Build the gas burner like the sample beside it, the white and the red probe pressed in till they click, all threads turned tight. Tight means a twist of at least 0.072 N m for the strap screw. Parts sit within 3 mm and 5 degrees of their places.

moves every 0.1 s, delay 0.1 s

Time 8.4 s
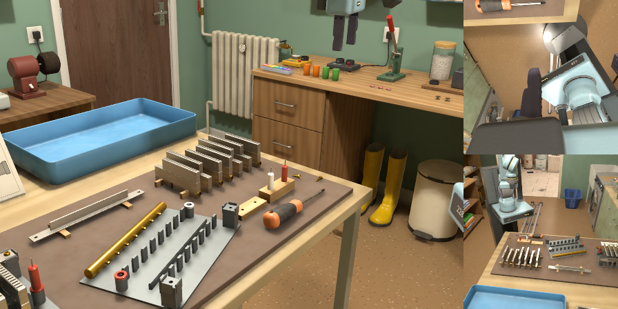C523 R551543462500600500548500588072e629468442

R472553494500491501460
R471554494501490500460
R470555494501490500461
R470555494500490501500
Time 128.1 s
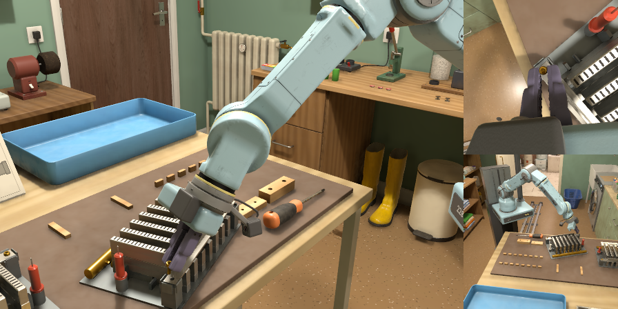C523 R483600378454581464437498578007e568512424

hold
R500500501
hold
R501501499498500498500
R501501498497500496500
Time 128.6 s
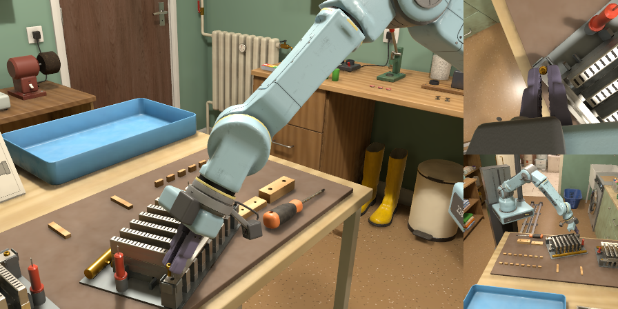C523 R483600378453581464438499578007e567512424

R500503499497500496500
R501504500498500497500e497504501
R501504500
R500505499
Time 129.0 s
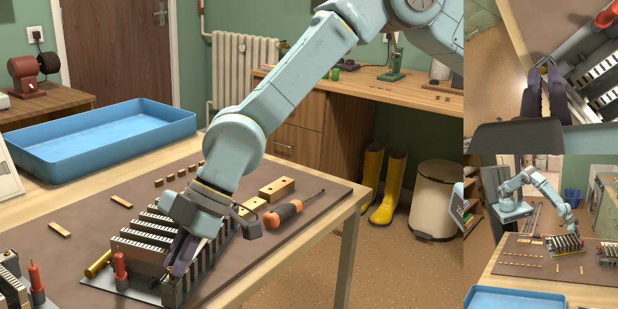C523 R484601377458582461438505578007e566514426

R500505500
R500505500500500499500
hold
hold
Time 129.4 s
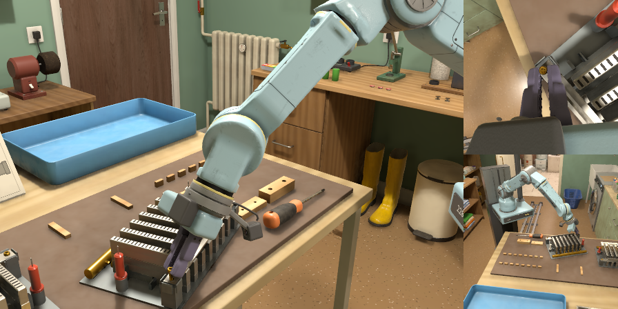C523 R484601377457581460438505578007e566514426

R500501500
R500497500
hold
R500497500
hold
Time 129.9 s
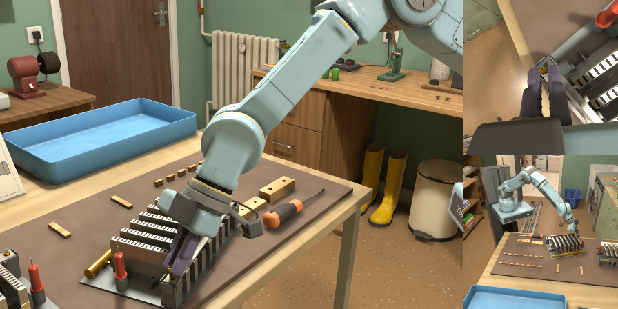C523 R484601377458582461438506578007e566514426

hold
R500501500
R499502500500500499500
R499502500
R500503500499500499500
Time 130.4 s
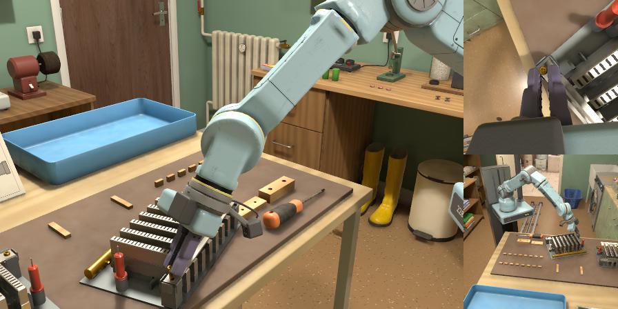C523 R484601377459582461438506578007e566514425

R500504500
R500505500
hold
hold
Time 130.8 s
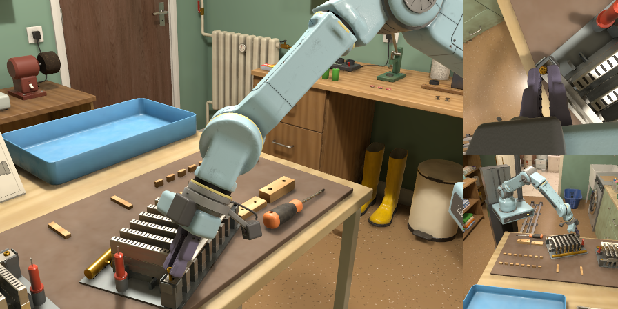C523 R484601377459582460438507578007e565515426

R500501500
R500497500
hold
R500497499
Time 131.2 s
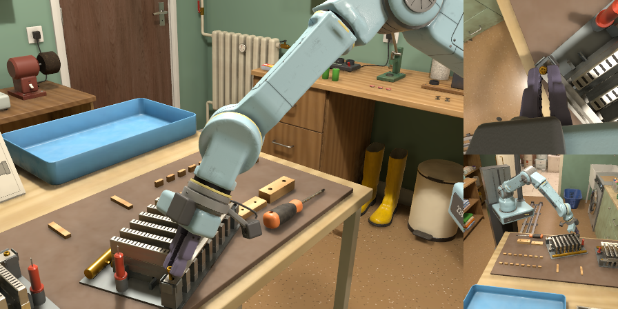C523 R484601377459582460438507578007e566514426

hold
hold
R500501500
R500501500501500500500
R500502500
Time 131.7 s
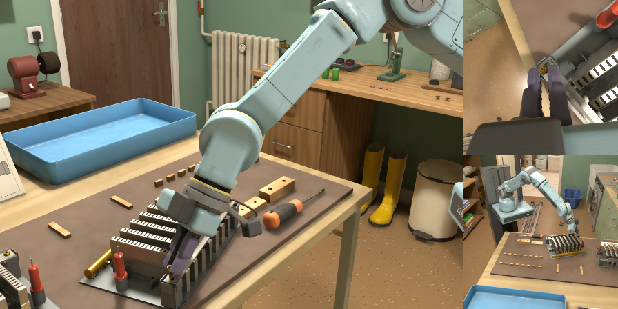C523 R484601377459582460438507578007e566514426

R500503500
R500505501
R500505500
hold
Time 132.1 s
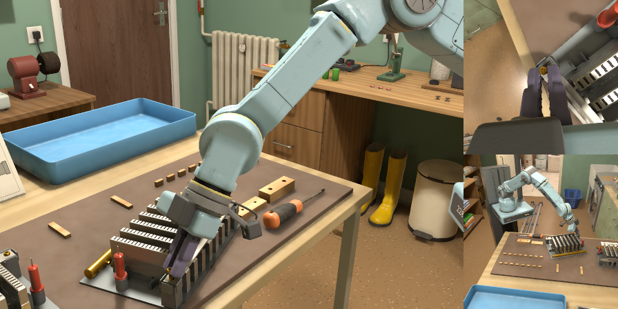C523 R484601377459582461438506578007e566514425

hold
R500501500
R500497500
hold
hold
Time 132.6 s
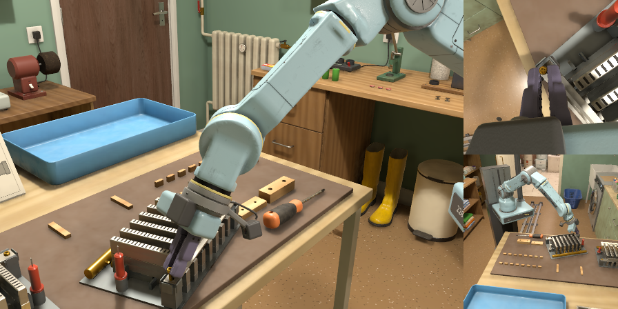C523 R484601377459583461438507578007e566514425

hold
R500500501501500502500
R500500501501500503500
R500502500501500502500
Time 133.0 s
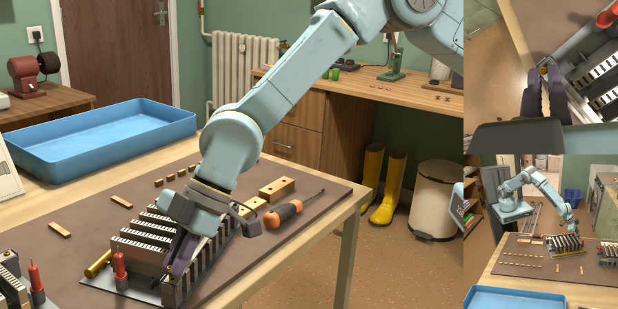C523 R483601377458582461438505578007e566514425

R500504501501500502500
R501505500
R500505500
hold
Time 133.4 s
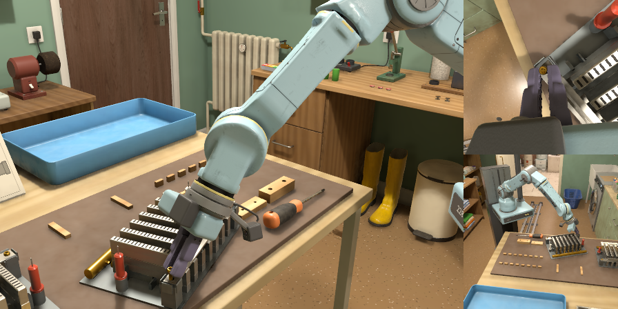C523 R484601377456581462438502578007e566514425

hold
R500501500500500499500
R500497500
R500496500
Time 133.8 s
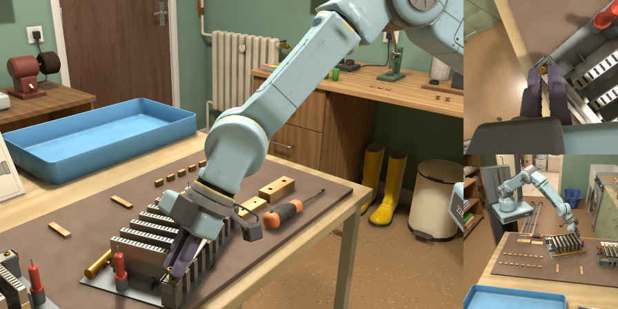C523 R484601377456581462438503578007e566514425

hold
hold
hold
R501500501498500499500
R501501502497500498500
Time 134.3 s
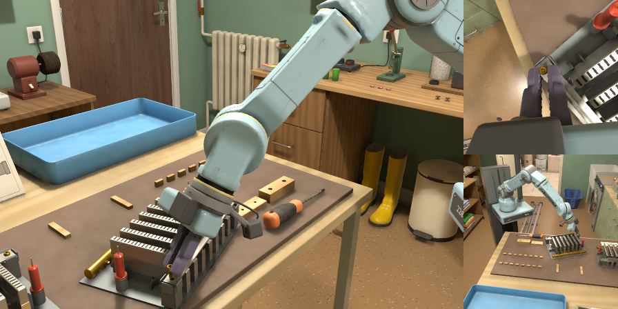C523 R484600377456581462438503578007e567513425

R500502502497500497500
R500502500497499498500
R500503501499500499500
R500503501
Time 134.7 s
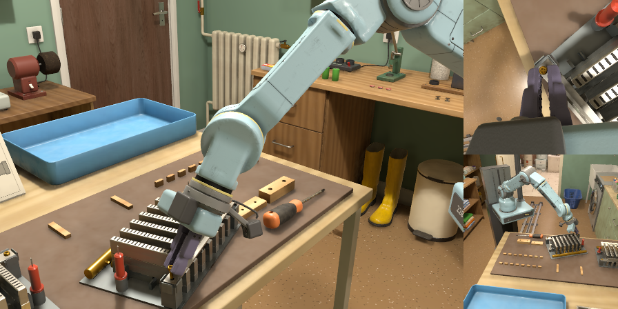C523 R484601378459581458437508578007e565514429

R500502499500500500500
hold
hold
R500500499
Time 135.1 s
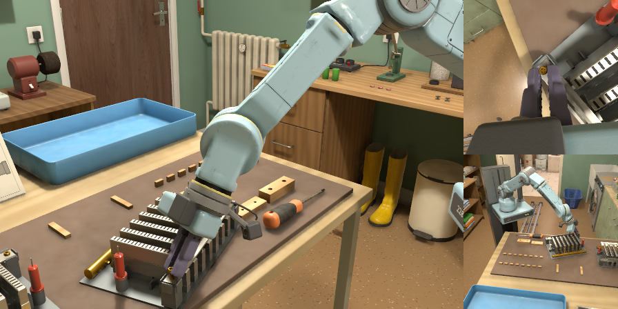C523 R484602378459581458438509578007e565515429

R500501498
R500501498
R499500498
R499501499
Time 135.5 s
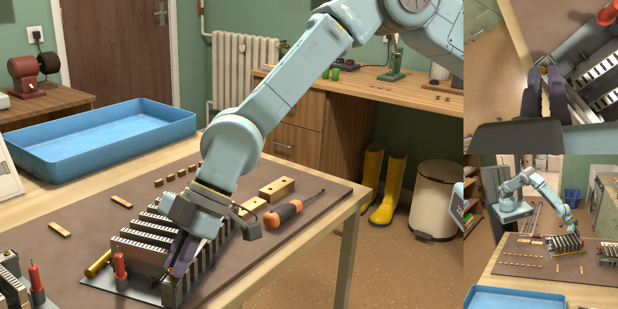C523 R484602378459581458438509578007e565515428

hold
R500502500
hold
hold
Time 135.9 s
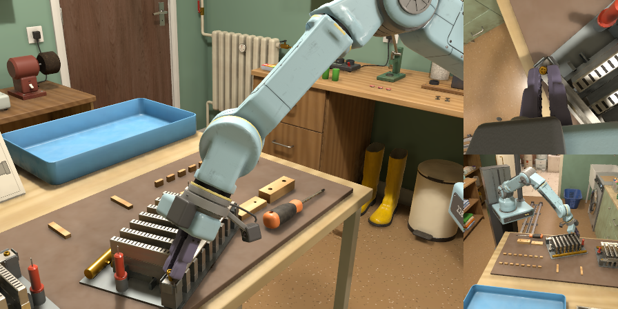C523 R483603377459581458438509578007e565516428

hold
R501500500500500500510
R500500500500500500505
R500500500
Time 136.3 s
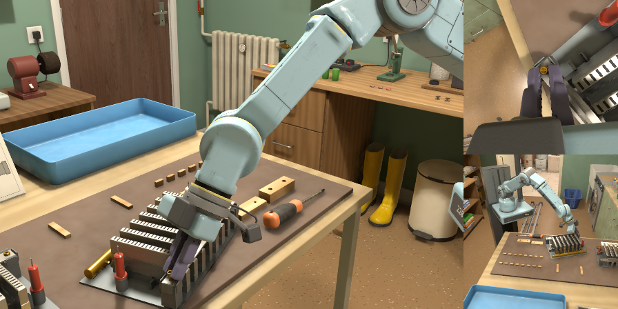C523 R484603377459581458438509578013e565516428

hold
hold
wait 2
R501498499
R501491499
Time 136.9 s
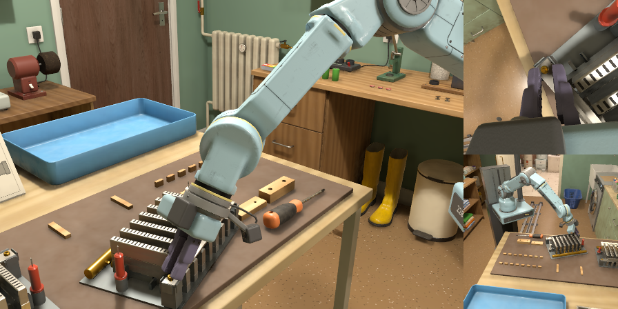C523 R484603377459581458438509578013e565516428

R501484501501499500500
R503483508505496500500
R506487517511492500500
R512493530521485500500
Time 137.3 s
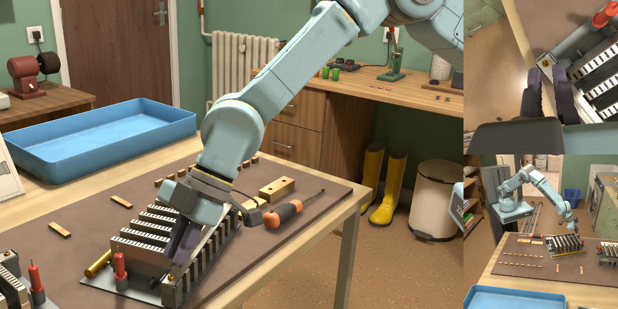C523 R485597379461583461434504575013e567512428

R517497541528478500500
R520499547532474498500
R521501551533472495504
R521501552533470492500
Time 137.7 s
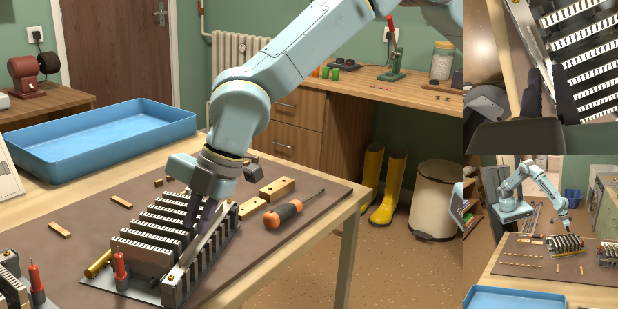C523 R492596398470595488413479545013e573505424

R521500551531471489500
R521499550529472486500
R520499547527473485500
R515501537520478487500
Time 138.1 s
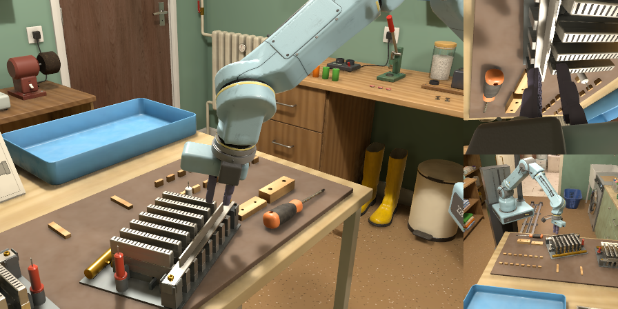C523 R501595420484596523401485495017e575502422

R510504524513486490500e499503493
R505507513507493494500e498504493
R502507504503497498500e497504497
R501505501
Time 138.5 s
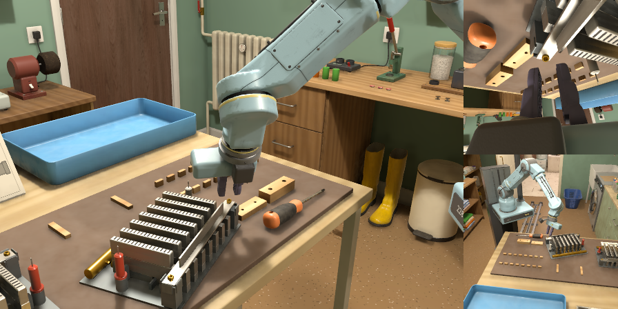C523 R504597429490593537403499475017e575503420

hold
hold
hold
R499503501500504500500
R499506501500508500500
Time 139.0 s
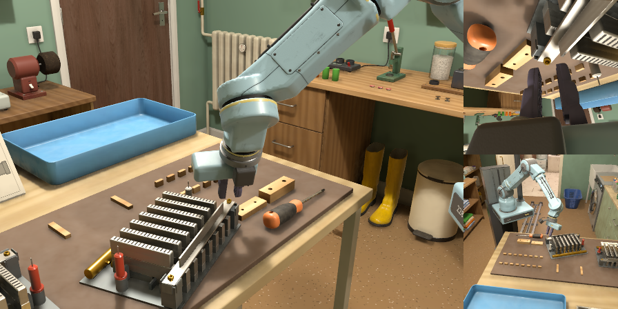C523 R505598429490592537403499475017e575503420

R498507502499507500500
R498506502499504500500
R499506503
R499506502
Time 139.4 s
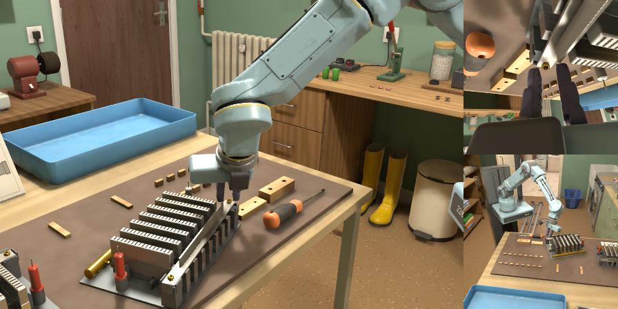C523 R504601430493593537401499484017e573506420

R499504501
hold
R500500500
R500499500500500500483
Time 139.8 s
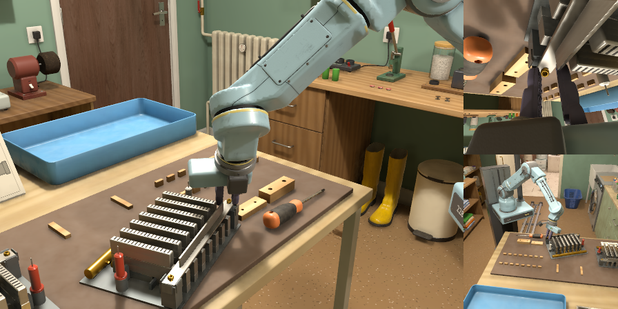C523 R504602430494593537401500484017e572507420

hold
R500500500
hold
hold
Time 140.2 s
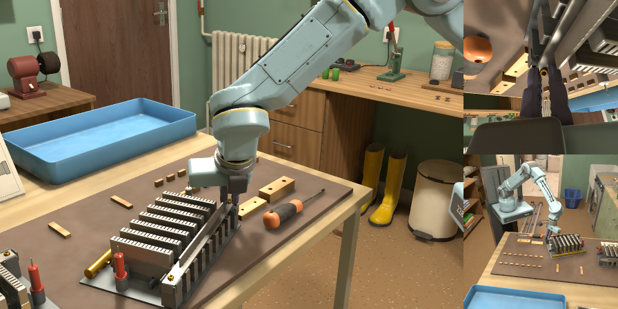C523 R504602430494593537401500484008e572507420

hold
hold
hold
R500500500495500499500
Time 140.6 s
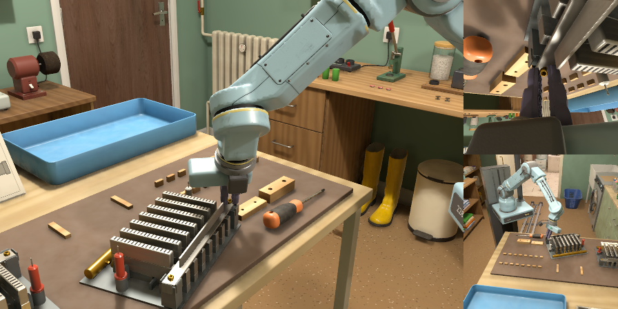C523 R504602430494593537401499484007e572507420

R500500500490500498500
R500499501487500498500
R501499500487500498500
R501500500487500497500
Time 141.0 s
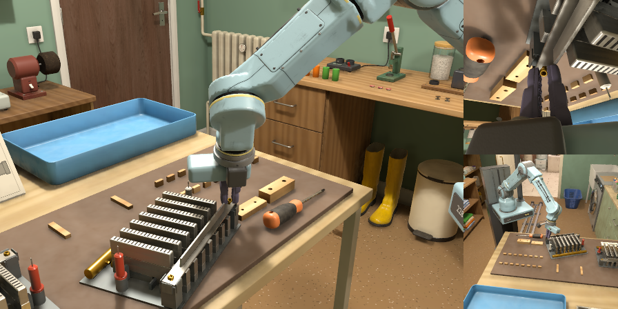C523 R504602430496597523401500484007e571506427

R501500501487500497500
R500500501487500497500
R500499500487500498500
R500500500487500498500
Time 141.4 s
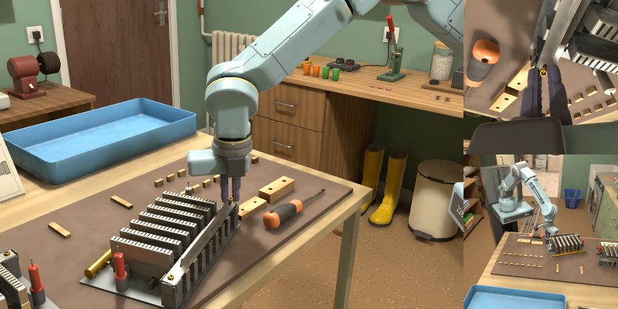C523 R504602431501600504401501484007e571506438

R501500500487500497500
R501500501487500497500
R500500500488500498500
R500500500493500499500
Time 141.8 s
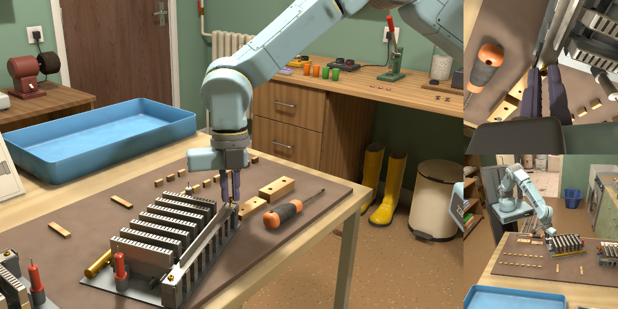C523 R504602431505599485401502483007e570508449

hold
hold
R500501500
R500503500
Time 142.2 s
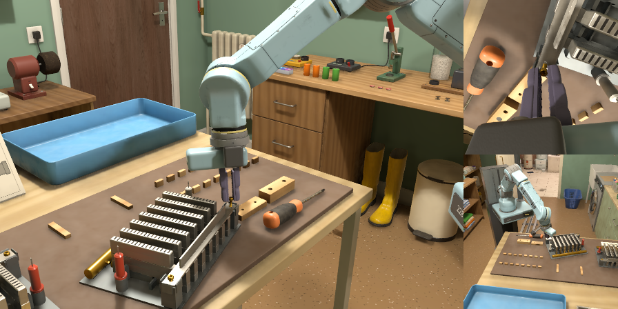C523 R504602431505598481402502483007e569509452

R500504500
R500503500
hold
hold
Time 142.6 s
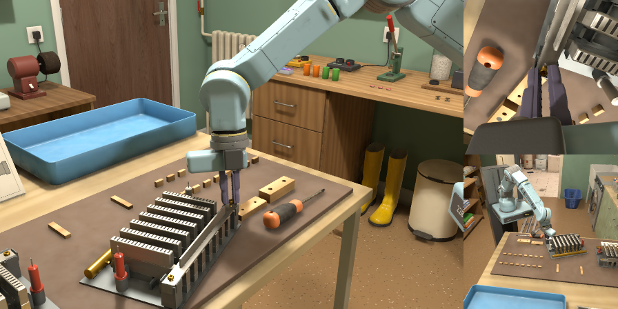C523 R504603431505598481402502483007e569509452

R500500500500500500510
R500500500500500500505
hold
hold
hold
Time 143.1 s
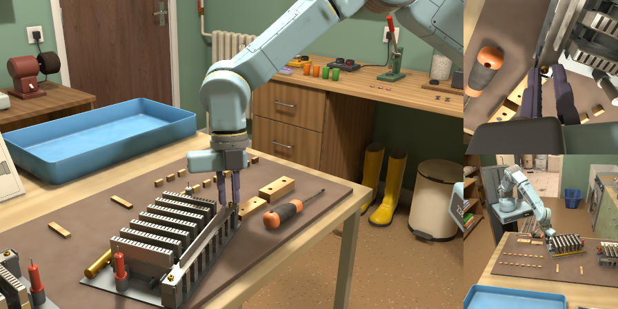C523 R504603431505598481402502483013e569509452

hold
R501499500
R501497500
R501491501
R502485501500502499500
R508486500504508498500
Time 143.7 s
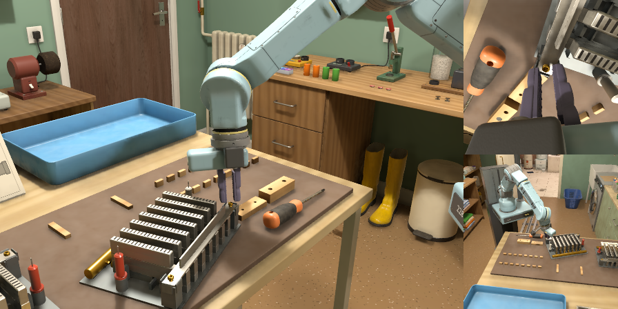C523 R505601431505598481402502483013e570508452

R516492500508515496500
R527499500514525494500
R535504501518533493533
R539506499521537494500
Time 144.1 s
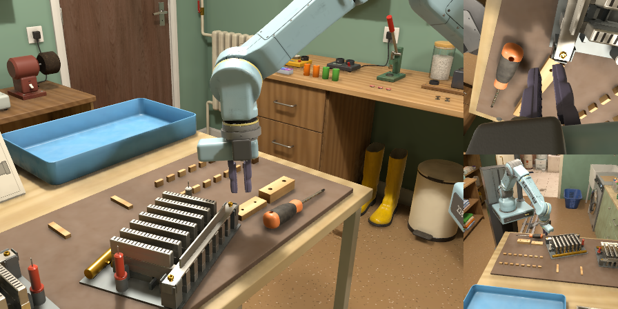C523 R512598432507599491401508507013e574501445

R539508500522537496500
R531509501518529499500
R522511501514521500500
R512513501508511500500
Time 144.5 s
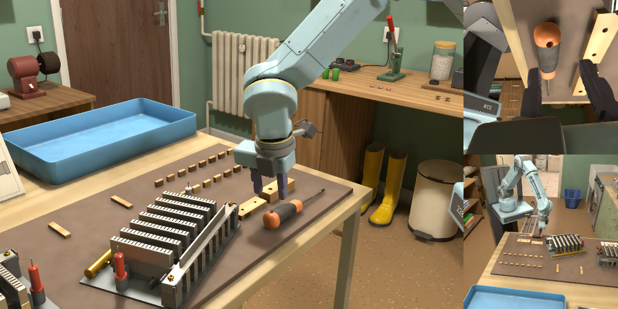C523 R527601431514598514418503557046e580496428

R504514500
R501509500
hold
R500500499500500500500
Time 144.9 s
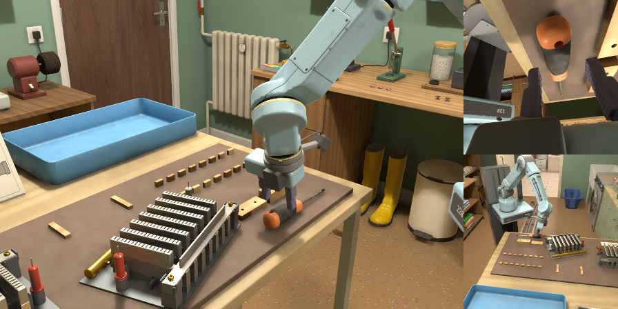C523 R530606432515597519424499565046e579498424

hold
R500501500
R499508501
R499516501
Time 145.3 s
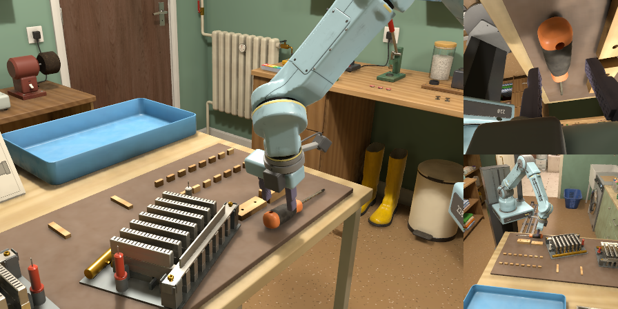C523 R530607432515597519424499565046e579498424

R498519501
R499517501
R499512501
R500506500
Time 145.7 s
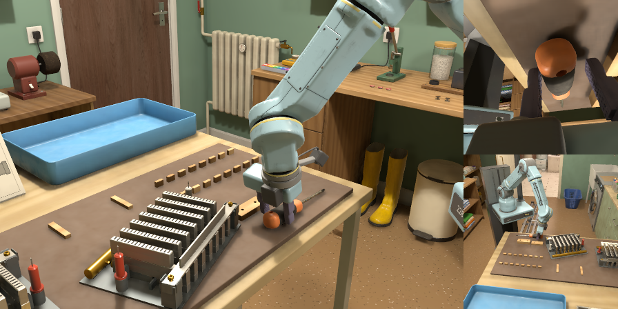C523 R530614432515597519424499565046e575502423

hold
hold
R500500500500500500460
R500500500500500500460
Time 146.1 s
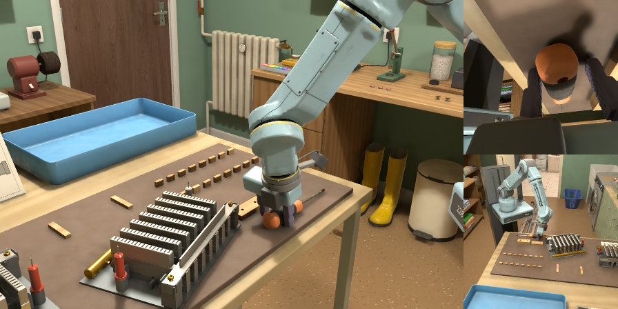C523 R530615432515597519424499565046e574503423

R500500500500500500460
R500500500500500500464
hold
hold
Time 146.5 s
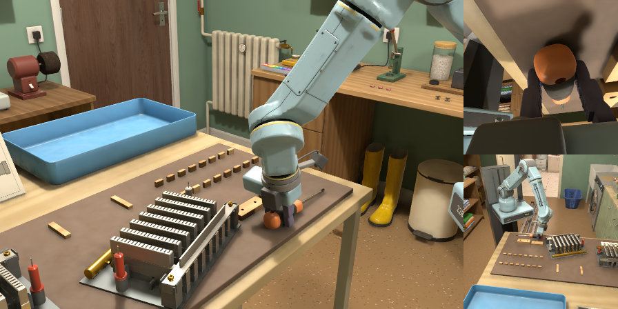C523 R530615432515597519424499565032e574503423

hold
hold
R500492500
R499482499498500500500
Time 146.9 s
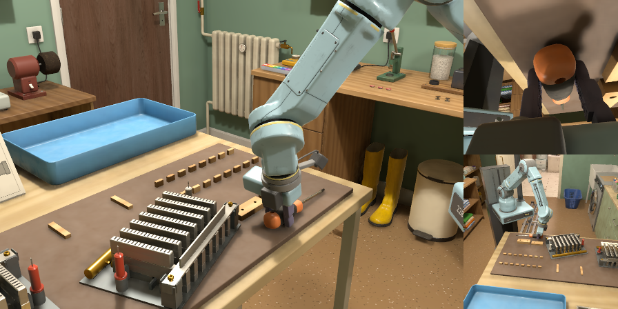C523 R530615432515597519424499565032e574503423

R495474499492498502500
R491469499485496503500e514480527
R488465498477493506500e517480539
R485463496472492509500e517483550
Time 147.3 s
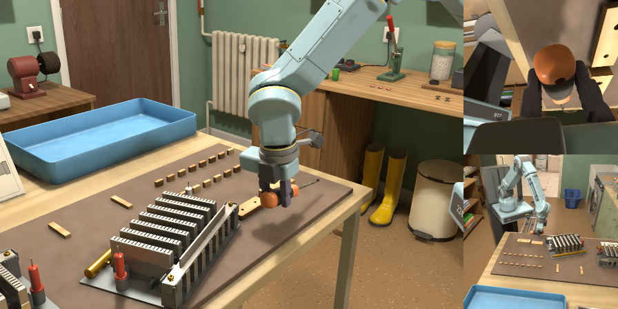C523 R527603431511599504421507561032e579497430

R483461497470491511500
R483461497469491512500
R483460496469492513500
R482459497468492515500
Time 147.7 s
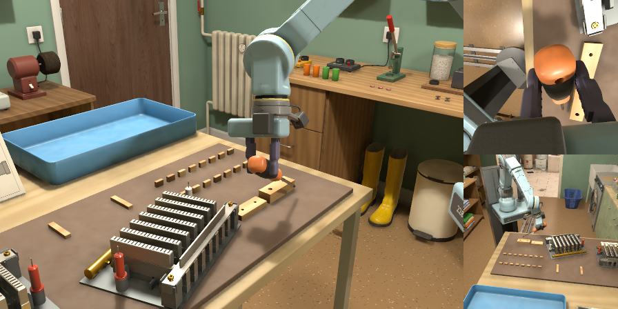C523 R520586430498592461411517543032e585491453

R480456496466492517500
R479453496464493519500
R479453496465494521500
R482462498470496518500
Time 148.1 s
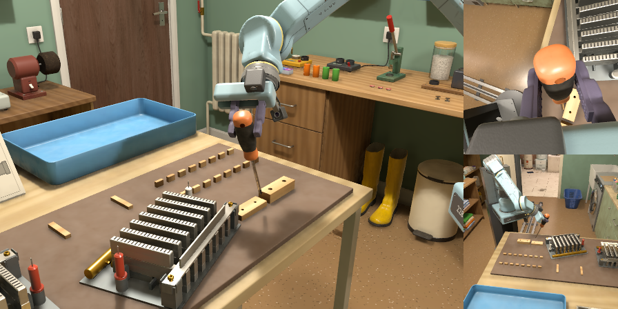C523 R512567428485559420403509524032e589496476

R487476499478498513500
R493493499487499508500e496518517
R498506499
R499508499498500501500
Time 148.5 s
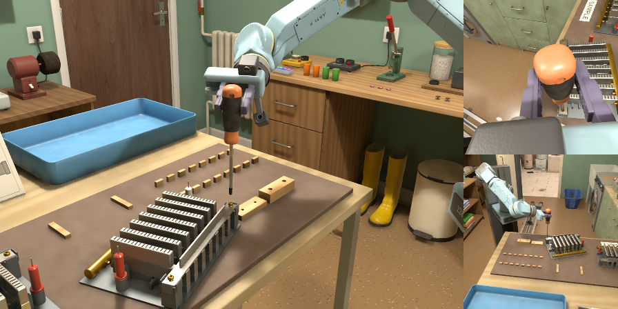C523 R507559427481532407402498520032e588506490

R500504500
hold
hold
R500501500500500499500
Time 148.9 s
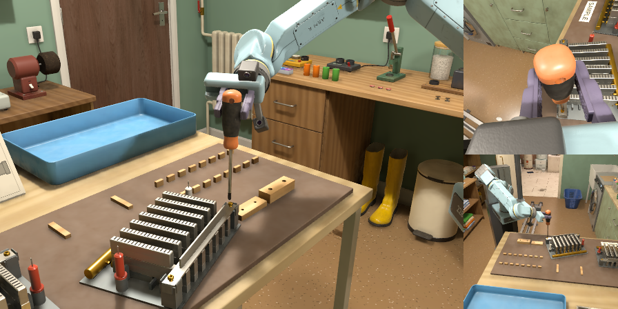C523 R507560427480531407402498520032e587508491

R500502501
R500502501
R500503501500500499500
R500506500
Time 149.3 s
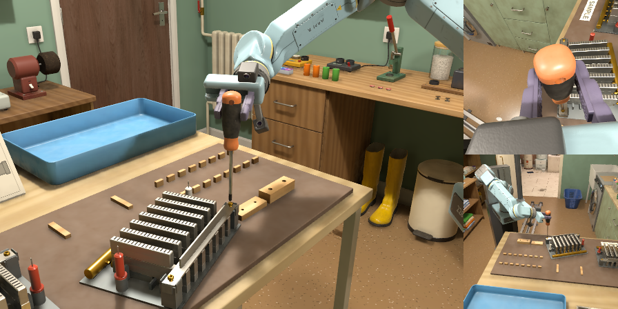C523 R507561427481531407402499520032e587508491

R500507500500500500508
R500505500
hold
hold
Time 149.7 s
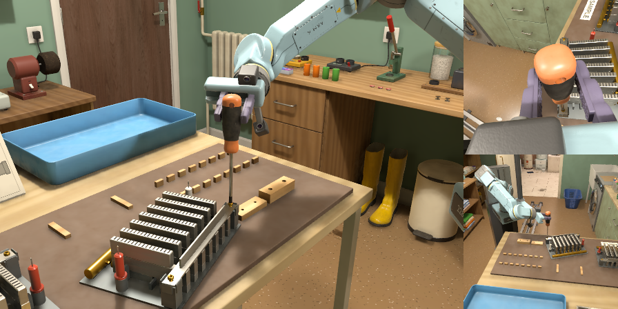C523 R507562427481530407402499520033e587509492

R500506500510500497500
R500508501520500495500
R500508501525500494500
R499508502525500494500
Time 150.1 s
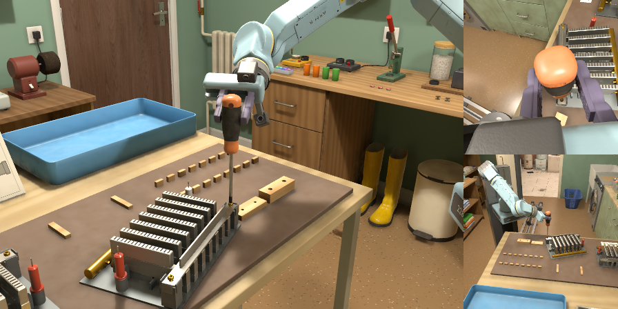C523 R507563427482548414402499519033e587504486

R500506502524500494500
R500505502524500495500
R501505502525500494500
R501504502524500494500
